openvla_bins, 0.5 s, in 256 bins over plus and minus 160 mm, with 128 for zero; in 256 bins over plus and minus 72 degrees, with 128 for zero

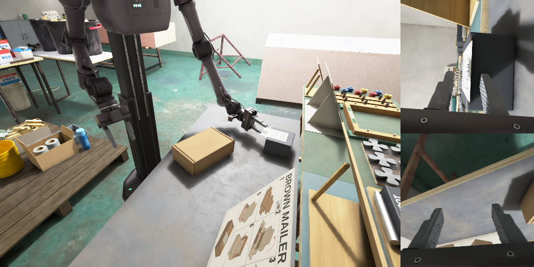R -288 28 762, 34 92 19, 71 -38 58, 63. L 305 -23 973, 59 53 -62, -5 78 62, 34. Base. Camera 605, 0 -83 -56

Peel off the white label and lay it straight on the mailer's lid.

128 128 128 128 128 128 145 129 128 127 128 128 128 0 128 128 128
